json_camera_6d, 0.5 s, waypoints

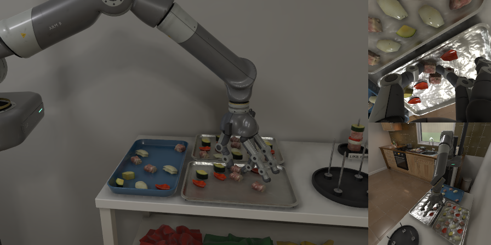R 166 131 964, 3 94 33, 77 18 -61, 28, tips 0 -27 176, 30 110 168, 0 25 178, -30 111 167. Base. Camera 491, -1 -94 -35
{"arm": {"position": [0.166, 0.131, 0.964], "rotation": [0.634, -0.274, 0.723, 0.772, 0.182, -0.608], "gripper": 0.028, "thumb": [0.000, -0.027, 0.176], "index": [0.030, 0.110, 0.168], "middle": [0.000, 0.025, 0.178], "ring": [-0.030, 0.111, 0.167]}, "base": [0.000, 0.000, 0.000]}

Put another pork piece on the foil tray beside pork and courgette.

{"arm": {"position": [0.166, 0.130, 0.963], "rotation": [0.633, -0.274, 0.724, 0.773, 0.181, -0.608], "gripper": 0.035, "thumb": [0.000, -0.029, 0.176], "index": [0.030, 0.110, 0.167], "middle": [0.000, 0.027, 0.178], "ring": [-0.030, 0.111, 0.167]}, "base": [0.000, 0.000, 0.000]}
